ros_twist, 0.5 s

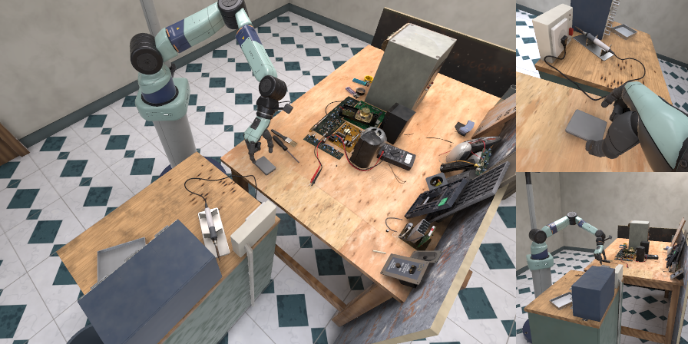R 405 441 54, 27 20 -94, 60 -80 0, 42, tips 15 8 124, 15 86 126, 7 44 74, -10 40 66, -22 39 59. Camera 1048 401 827, -59 2 -81, 4 100 0

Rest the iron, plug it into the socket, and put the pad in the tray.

twist: {linear: {x: 0.019, y: 0.014, z: -0.059}, angular: {x: 0.00, y: 0.00, z: 0.00}}
gripper: {position: 0.043}
thumb: {thumb_x: 0.000, thumb_y: 0.000, thumb_z: 0.000}
index: {index_x: 0.000, index_y: 0.000, index_z: 0.000}
middle: {middle_x: 0.000, middle_y: 0.000, middle_z: 0.000}
ring: {ring_x: 0.000, ring_y: 0.000, ring_z: 0.000}
little: {little_x: 0.000, little_y: 0.000, little_z: 0.000}
